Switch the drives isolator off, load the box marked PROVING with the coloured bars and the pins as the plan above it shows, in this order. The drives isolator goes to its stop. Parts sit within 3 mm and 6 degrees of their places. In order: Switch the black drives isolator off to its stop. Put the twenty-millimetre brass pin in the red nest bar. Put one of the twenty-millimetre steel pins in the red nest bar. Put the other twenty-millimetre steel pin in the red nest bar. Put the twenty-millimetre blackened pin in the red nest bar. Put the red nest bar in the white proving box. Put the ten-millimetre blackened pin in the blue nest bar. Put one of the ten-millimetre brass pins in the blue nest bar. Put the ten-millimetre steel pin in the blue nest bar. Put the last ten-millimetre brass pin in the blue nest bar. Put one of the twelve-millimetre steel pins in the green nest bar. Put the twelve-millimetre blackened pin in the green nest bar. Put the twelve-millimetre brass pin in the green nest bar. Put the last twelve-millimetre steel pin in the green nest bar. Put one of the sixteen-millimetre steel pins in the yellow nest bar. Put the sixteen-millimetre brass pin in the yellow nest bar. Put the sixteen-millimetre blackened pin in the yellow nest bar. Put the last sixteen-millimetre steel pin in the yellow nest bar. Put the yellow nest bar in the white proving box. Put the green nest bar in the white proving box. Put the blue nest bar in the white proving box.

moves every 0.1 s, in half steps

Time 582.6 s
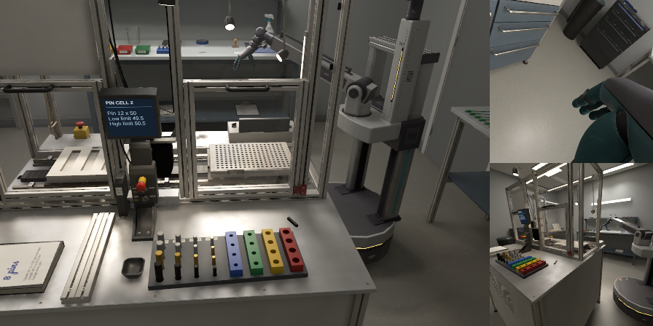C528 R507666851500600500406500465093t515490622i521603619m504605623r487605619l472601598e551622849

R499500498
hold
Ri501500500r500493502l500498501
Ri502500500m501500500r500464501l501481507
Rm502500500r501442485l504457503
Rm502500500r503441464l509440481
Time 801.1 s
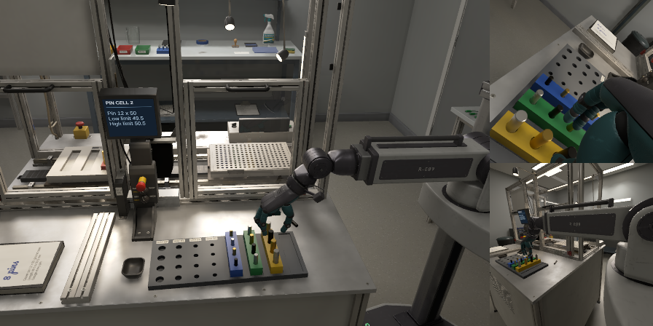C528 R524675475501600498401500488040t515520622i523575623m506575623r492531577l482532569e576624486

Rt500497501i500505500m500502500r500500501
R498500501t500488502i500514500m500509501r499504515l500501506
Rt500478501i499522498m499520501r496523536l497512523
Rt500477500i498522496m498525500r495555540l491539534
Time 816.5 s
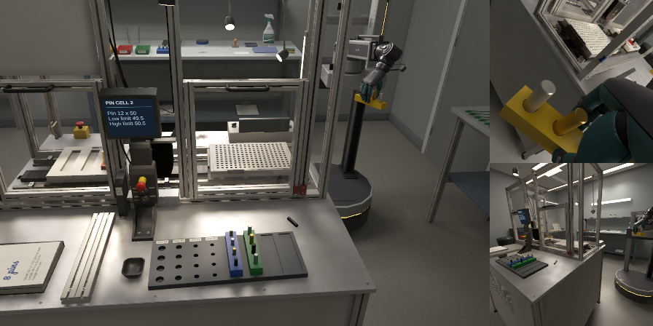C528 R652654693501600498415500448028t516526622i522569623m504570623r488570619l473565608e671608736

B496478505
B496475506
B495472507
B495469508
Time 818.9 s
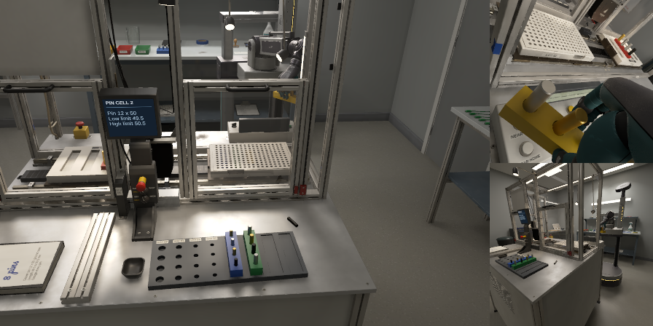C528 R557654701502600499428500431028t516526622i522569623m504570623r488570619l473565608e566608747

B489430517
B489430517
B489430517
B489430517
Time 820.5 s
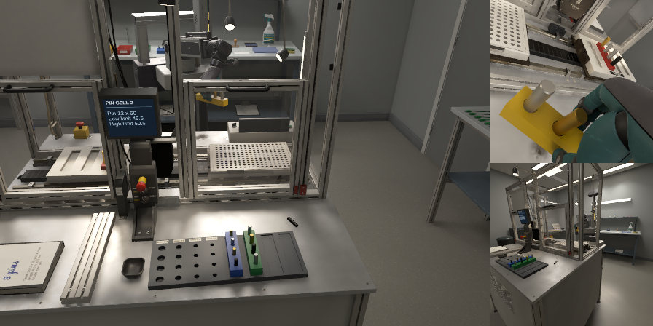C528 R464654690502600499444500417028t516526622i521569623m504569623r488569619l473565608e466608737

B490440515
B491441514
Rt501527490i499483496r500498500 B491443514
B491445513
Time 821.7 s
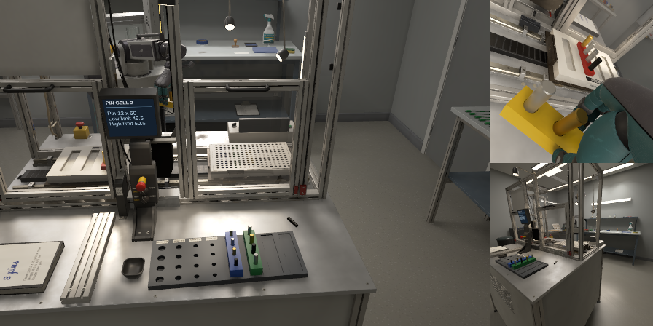C528 R417654676502600499453500412028t515526622i520569623m504569623r488569620l473565608e413608722

B494466508
B495469507
B496472507
B496475506
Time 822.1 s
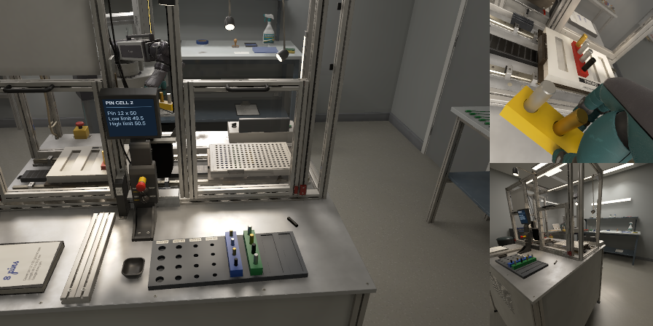C528 R408654672502600499455500411028t515526622i520569623m504569623r487569620l473565608e402608719

B496478505
B496481504
B497484504
B498488503
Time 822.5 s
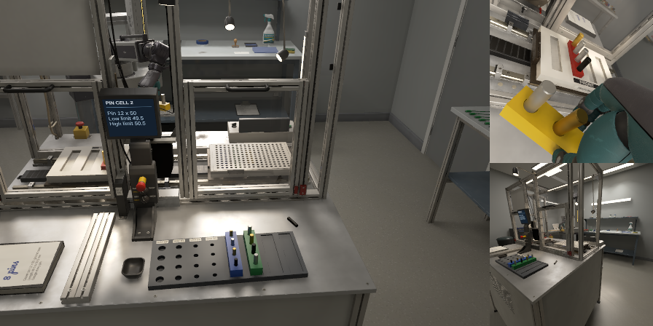C528 R402654670502600499456500410028t515526622i520569623m504569623r487569620l473565608e395608716

B499491502
B499493502
hold
hold
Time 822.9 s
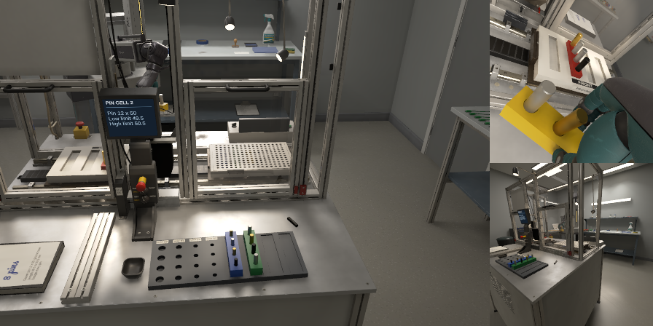C528 R400654669502600499456500410028t515526622i520569623m504569623r487569620l473565608e393608715

Rt501526490i500484496m501491497r500497500
hold
hold
R485490478500506500500t501528489i500483496r500495499
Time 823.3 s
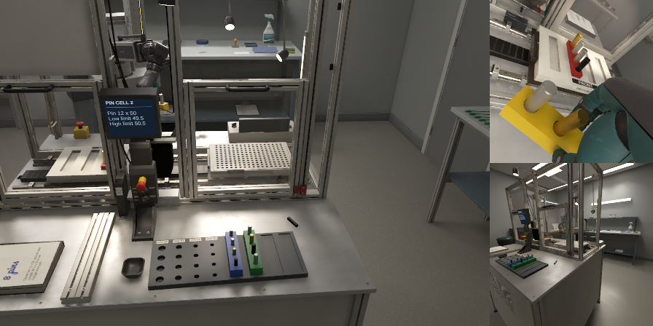C528 R400654669502600499456500410028t515526622i521569623m505569623r487569620l473565608e393608715

R469486458498514501500
R458488441500520503500t501529488
R449492430498522504500
R447494424498524504500
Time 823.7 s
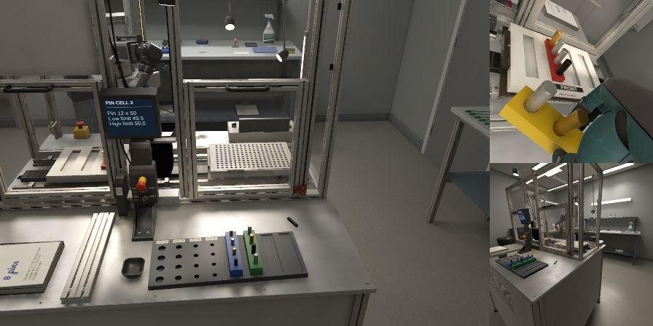C528 R391652656500600498443499418028t515526622i521569623m505569623r487569620l473565608e390606704

R447496424497526503500
R447498424497526503500
R446500426498524504500
R446500426498524504500
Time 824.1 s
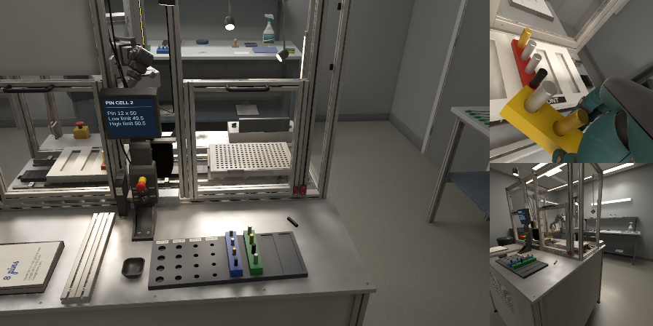C528 R378653640498600498429497430028t515526622i521569623m505569623r487569620l473565608e386606688

R446502426495524504500
R447502424495526504500
R448504426498526504500
R448504426498524504500
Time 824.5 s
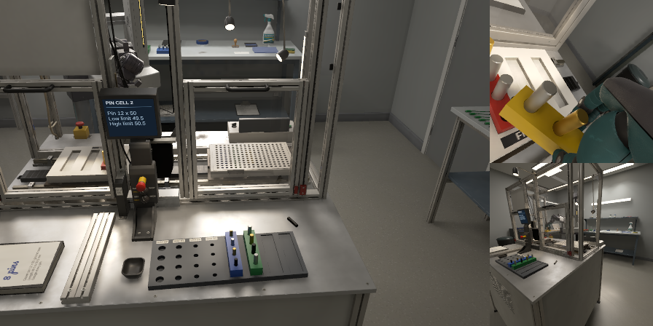C528 R366654624495600497417494445028t515526622i521569623m505569623r487569620l473565608e382608670

R447506427498524504500
R447508427497524503500
R448510426495524504500
R450510428497524505500
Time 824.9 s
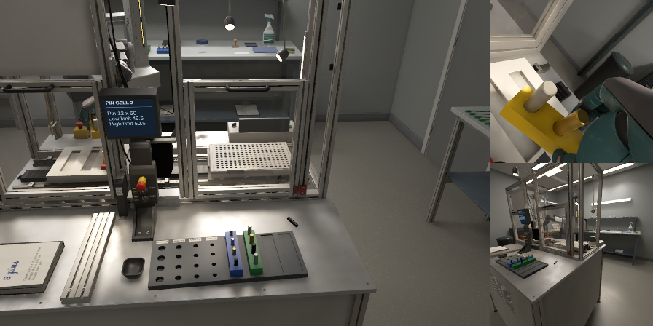C528 R356657610493600496409492459028t515526622i521569623m505569623r487569620l473565608e376611651

R450514428498524504500
R450518428497524503500
R449524430497524503500
R453532435497522503500
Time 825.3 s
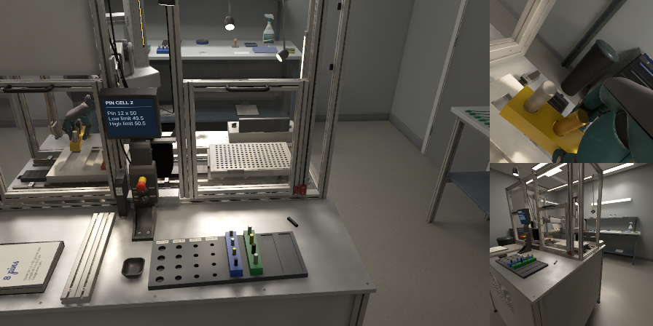C528 R343663593489599497403489479028t515526622i521569623m505569623r487569620l473565608e370615631

R458542441498520504500
R469546458500514503500
R484544477498510501500
R494526492
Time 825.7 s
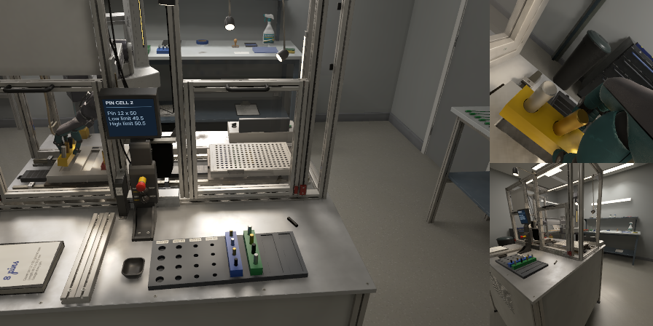C528 R337673585488599497401487489028t515526622i521569623m505569623r487569620l473565608e366625618

hold
Rt502528489m500491497r501495499
hold
hold
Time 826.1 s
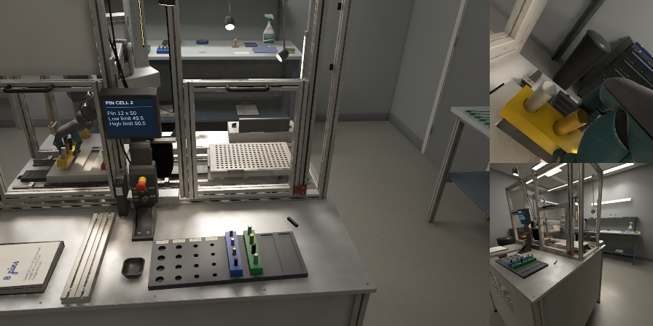C528 R337673585487599497401487489028t516526622i521569623m504569623r488569620l473565608e366626618

hold
R501494502
hold
R501494502
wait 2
R501504502503500500500
R501512504504500499500
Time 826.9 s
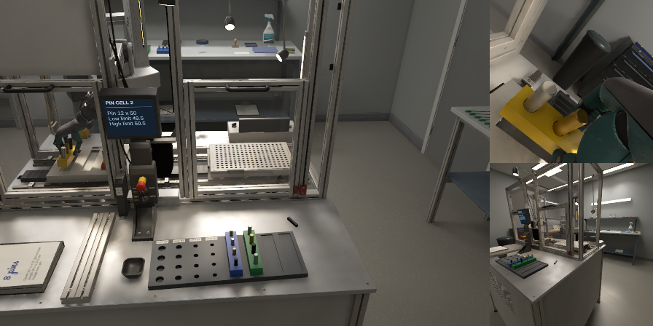C528 R337674586487599498401487489028t516526622i521569623m504569623r488569620l473565608e366626618

R500512503
R501506502
R505500506
R508498509502500499500
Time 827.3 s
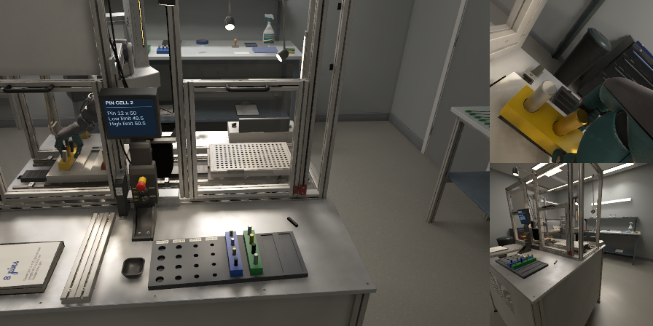C528 R337676586488599499401488488028t516526622i521569623m504569623r488569620l473565608e366628619

R501500504506500488500
R494504499508500478500
R494506499506500482500
R497506500505500491500
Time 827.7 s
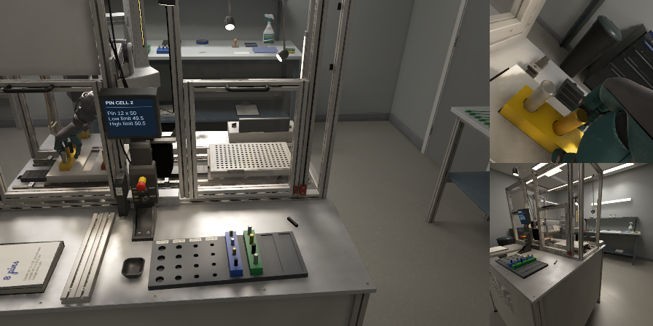C528 R337678587498600503401499488028t516526622i521569623m504569623r488569620l473565608e361627617

R499504498
R500502500
R500500500
hold
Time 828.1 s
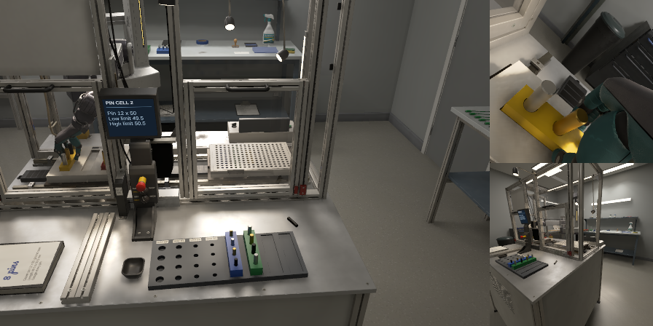C528 R337679586500600504401500488028t516526622i521569623m504569623r488569620l473565608e360628616

Rt500527489m500492497
hold
R500498500t500521493i499488498m500494499r500496499
Rt500507498i500496499m500498499r500499500
R500496500t500499500i501500500m501500500r500501500
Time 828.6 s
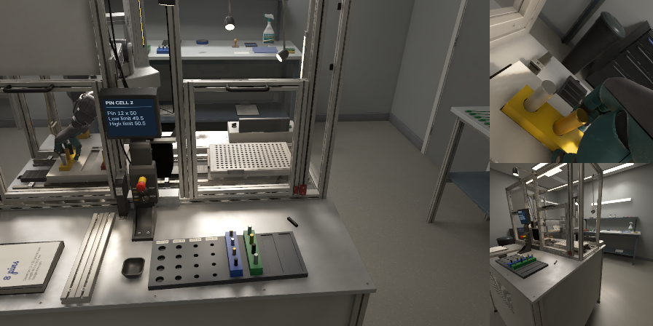C528 R337679586500600504401501488030t516525622i521570623m504570623r488569620l473565608e360628616

Ri500501500m500501500l500501500
Rr500501500l500502500
Rt500500499i500501500m500501500r500501500l500502500
R503494500t500498500i500503500m500503500r500503500l500504500
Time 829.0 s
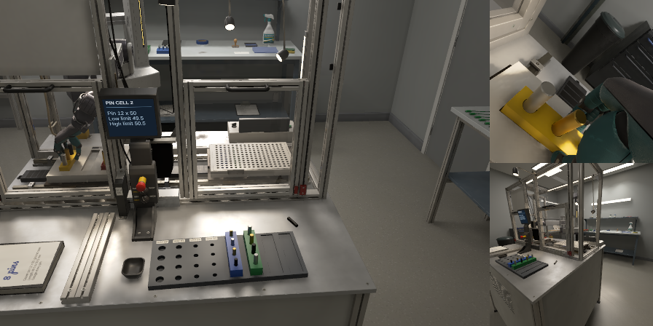C528 R337679586500600504401500488033t516523622i521572623m504571623r488571620l473567608e360627616

R500474500t500494500i500505500m500505500r500507499l500506500
R501452502t500495500r500505499l500508499
R505430509500498500500t499498500i500501500m500502500l500508499
R511418520499492498500m500500499
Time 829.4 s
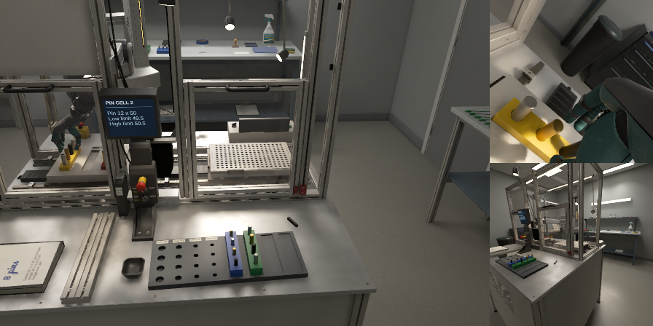C528 R337667588500600503401501487042t515519622i521576623m504576623r488576619l473576607e361619617

R525434547499480498500m500499500l499502500
R538460572500470500500t500501500r500499500
R543476586498466501500
R543484589500464500500
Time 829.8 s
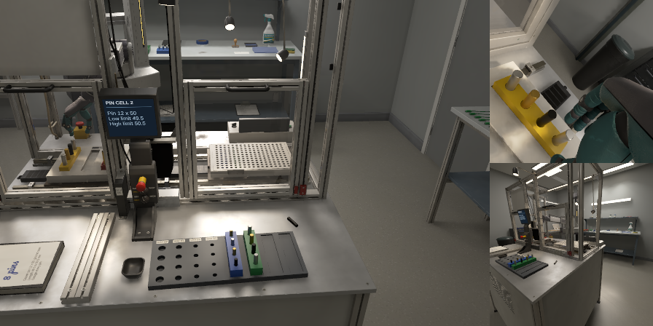C528 R346658603500600502406500465040t515520622i521575623m504575623r488575619l472577607e365610636

R544490587500464500500
R544492587499464498500
R544492587499464498500
R543492586500466500500
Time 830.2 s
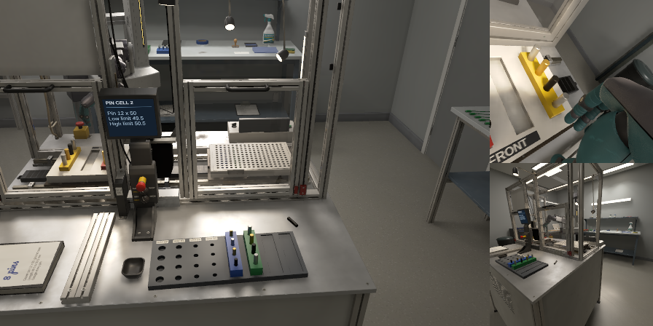C528 R355656622499600501419500441040t515520622i521575623m504575623r488575619l472577607e369608662

R543494586500466500500
R544494587502464499500
R542496587502464499500
R541496583499466498500
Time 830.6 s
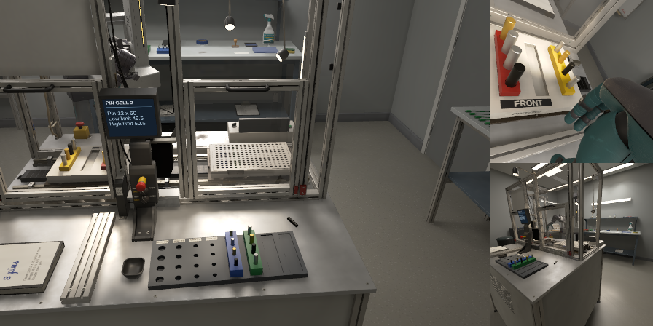C528 R365655641499600500438500422040t515520622i521575623m504575623r488575619l472577607e371608685

R535498569499472498500
R526498551502480499500
R516498526502488499500
hold
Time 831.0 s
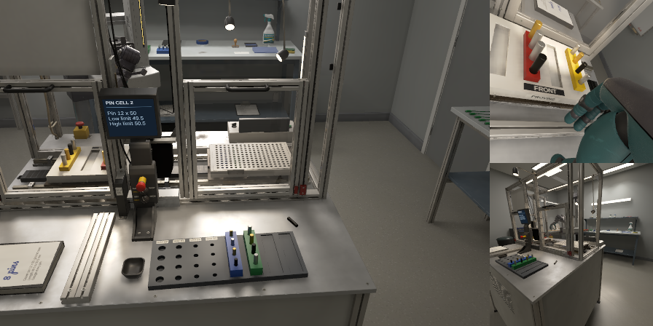C528 R370654651499600500449499414040t515520622i521575623m504575623r488575619l472577607e372608699

hold
hold
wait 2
R500502497
R499504496
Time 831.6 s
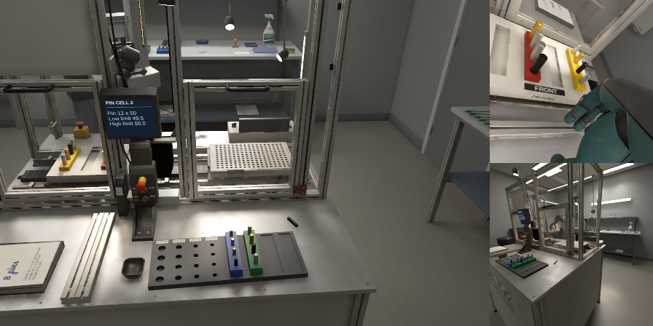C528 R370654651500600500449500414040t515520622i521575623m504575623r488575619l472577607e372608699

hold
hold
hold
B501501500
B502504501
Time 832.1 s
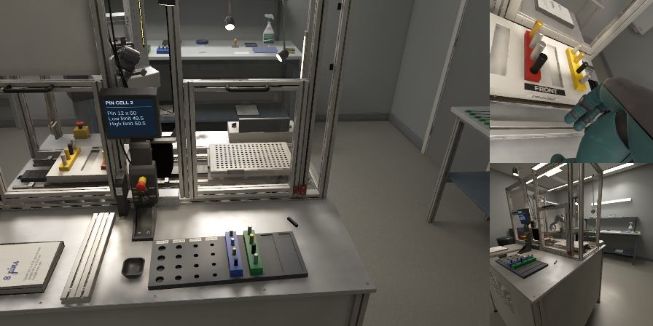C528 R370655650500600500449500414040t515520622i521575623m504575623r488575619l472577607e372608699

B505509503
B507514505
B510519506
B513524507
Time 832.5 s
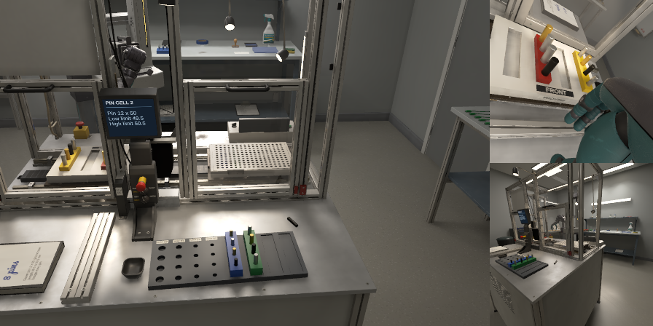C528 R377655651500600500450500414040t515520622i521575623m504575623r488575619l472577607e379608700

B515528509
B517533510
B519537511
B521541512
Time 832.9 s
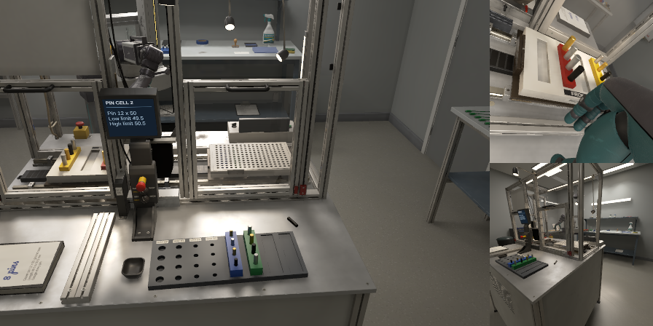C528 R398655655500600500453500412040t515520622i521575623m504575623r488575619l472577607e398608703

R502500499 B523545514
B525549515
B527552516
B529554517
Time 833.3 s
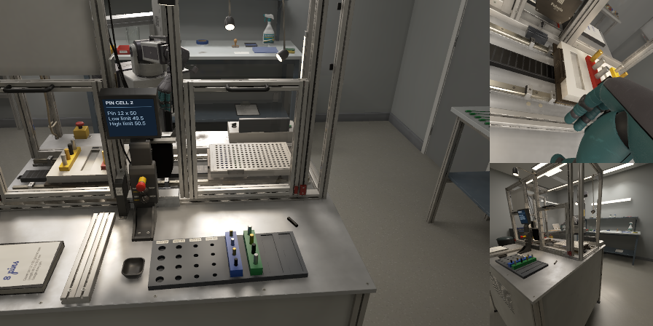C528 R428655661500600500457500410040t515520622i521575623m504575623r488575619l472577607e426608710

B530557517
B531560518
B531562519
B532563519
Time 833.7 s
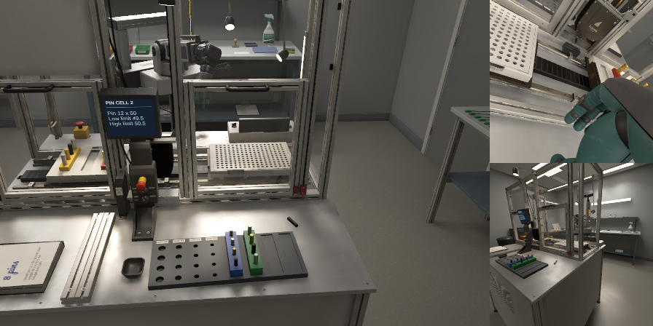C528 R464655671500600500462500408040t515520622i521575623m504575623r488575619l472577607e459608719

B533564519
B534566520
B534566520
B534566520
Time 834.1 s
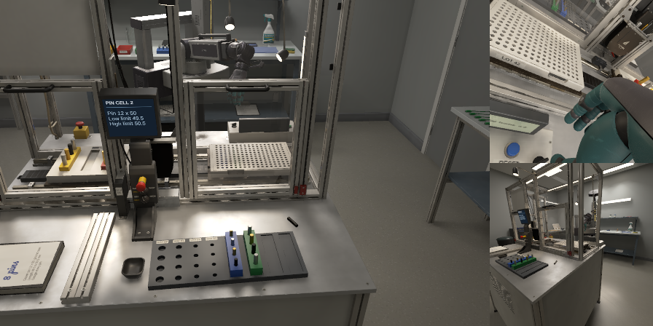C528 R499655682500600500466500406040t515520622i521575623m504575623r488575619l472577607e495608731

B533566520
B533565520
B533564520
B532563519
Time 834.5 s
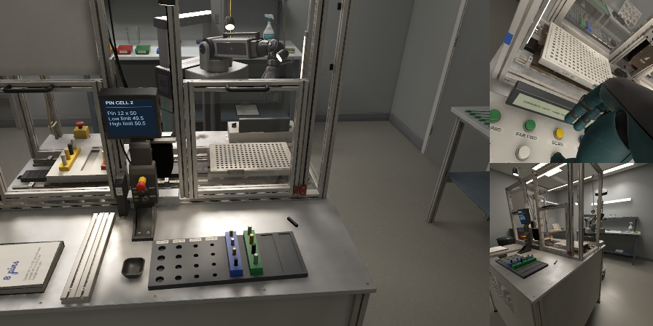C528 R542655699500600500473500404040t515520622i521575623m504575623r488575619l472577607e531608746

B531561518
B531559518
B529557518
B528554517
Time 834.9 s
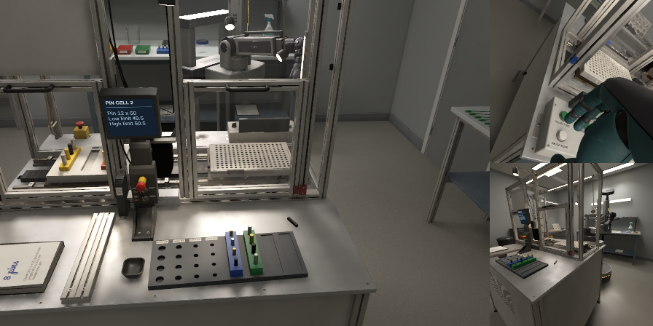C528 R576655715500600500478500402040t515520622i521575623m504575623r488575619l472577607e562608761

B526550515
B524547514
B523544513
B521540512
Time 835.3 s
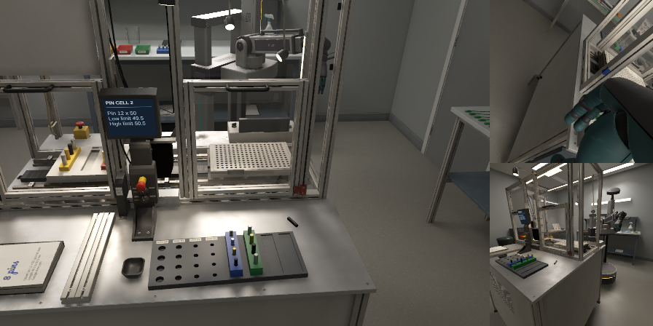C528 R600655727500600500482500402040t515520622i521575623m504575623r488575619l472577607e587608774

B518535511
B516531510
B514527508
B512522507
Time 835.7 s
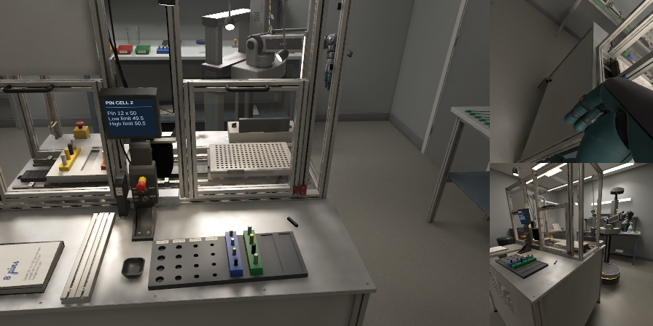C528 R621655739500600500486500401040t515520622i521575623m504575623r488575619l472577607e603608784

B509517505
B507512504
B504508502
hold
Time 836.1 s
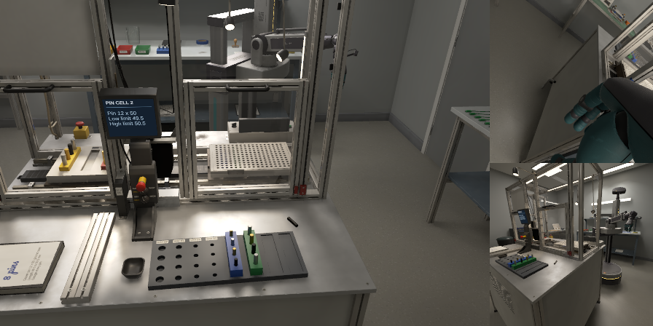C528 R628655743500600500487500401040t515520622i521575623m504575623r488575619l472577607e610608788

hold
hold
hold
hold
hold
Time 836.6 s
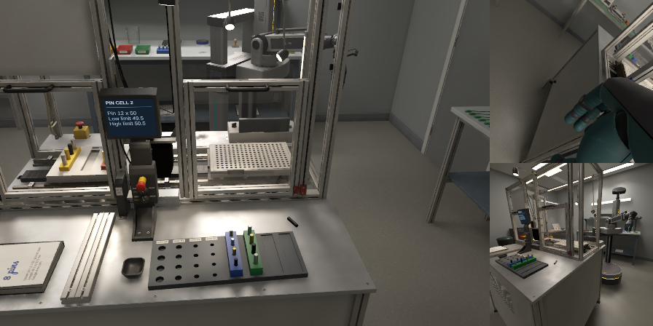C528 R628655743500600500487500401040t515520622i521575623m504575623r488575619l472577607e610608788

B502501499
B505502497
B508503494
B511504492
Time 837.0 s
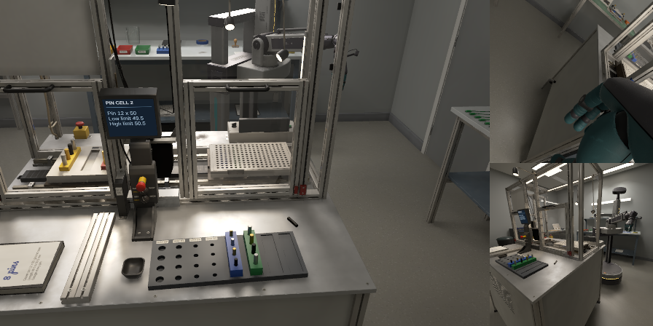C528 R629654742500600500486500401040t515520622i521575623m504575623r488575619l472577607e612608787

B514505490
B518506488
B521507486
B524509484
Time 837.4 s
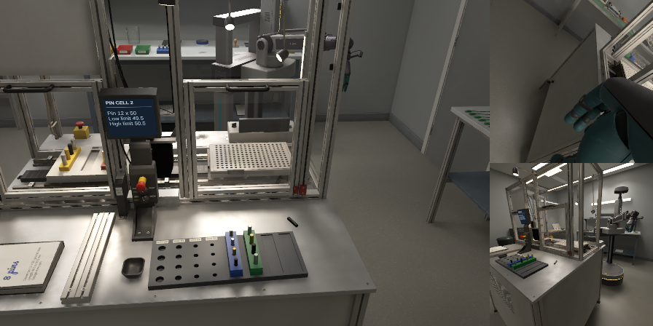C528 R632655736500600500482500402040t515520622i521575623m504575623r488575619l472577607e617608782

B527510482
B530511480
B534511477
B537512475
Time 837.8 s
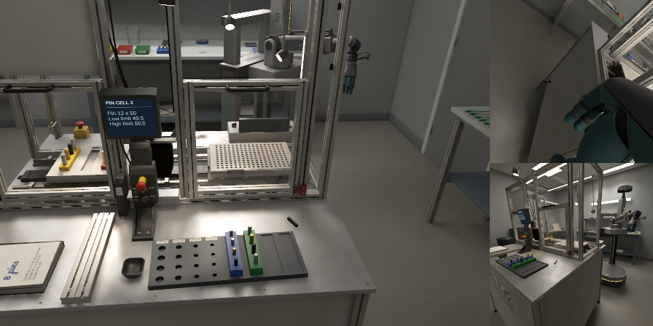C528 R637654727500600500476500403040t515520622i521575623m504575623r488575619l472577607e625608773

B539513474
B541514472
B544515470
B547516468
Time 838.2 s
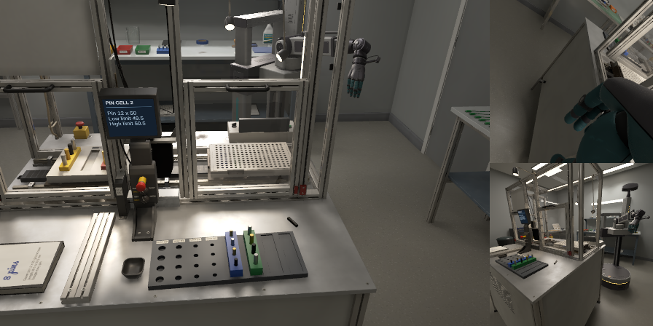C528 R644654713500600500468500405040t515520622i521575623m504575623r488575619l472577607e635608760

B550517467
B552518465
B554518463
B556519462
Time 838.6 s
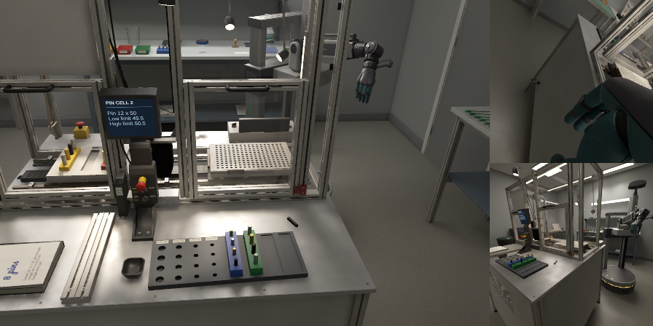C528 R650654695500600500458500409040t515520622i521575623m504575623r488575619l472577607e647608743

B558519461
B561520460
B563520458
B564521457
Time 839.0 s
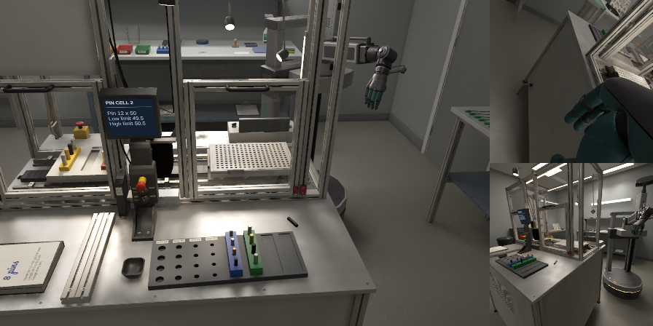C528 R655654673500600500448500415040t515520622i521575623m504575623r488575619l472577607e658608721

B565521456
B566522455
B568522454
B569522454
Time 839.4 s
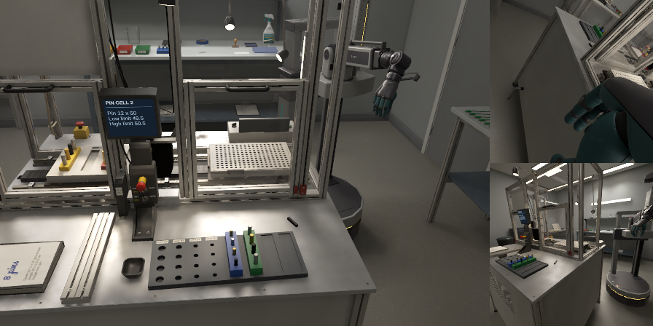C528 R658654649500600500436500423040t515520622i521575623m504575623r488575619l472577607e666608696

B570523453
B571523452
B572523452
B573523452
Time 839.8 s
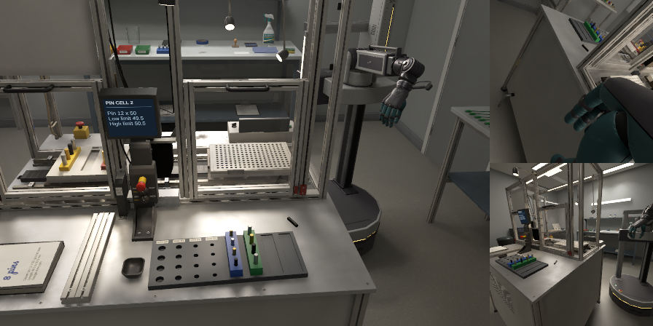C528 R657654623500600500426500433040t515520622i521575623m504575623r488575619l472577607e672608669

B573523451
B573523451
B573524451
B573524451
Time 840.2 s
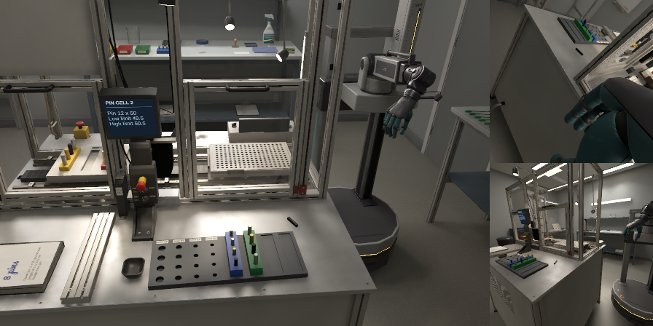C528 R652654600500600500418500443040t515520622i521575623m504575623r488575619l472577607e674608639

B572523451
B572523451
B572523452
B571523453
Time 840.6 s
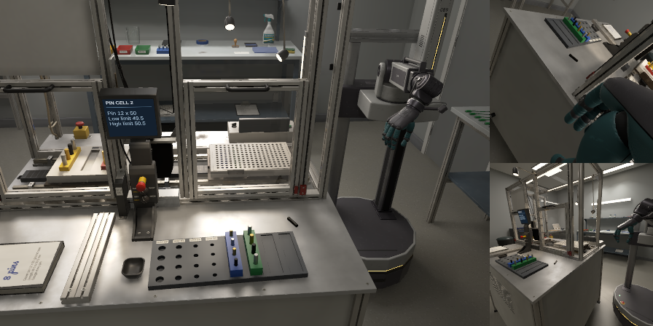C528 R643654572500600500410500457040t515520622i521575623m504575623r488575619l472577607e671608611

B570522453
B570522453
B568522454
B567522455
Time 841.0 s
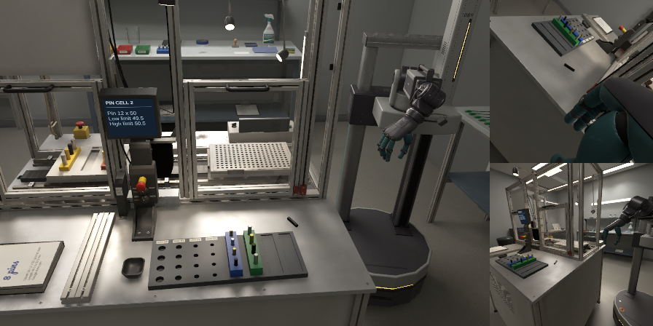C528 R631655549500600500404500471040t515520622i521575623m504575623r488575619l472577607e664608584

B566522456
B564521457
B562520458
B560520459
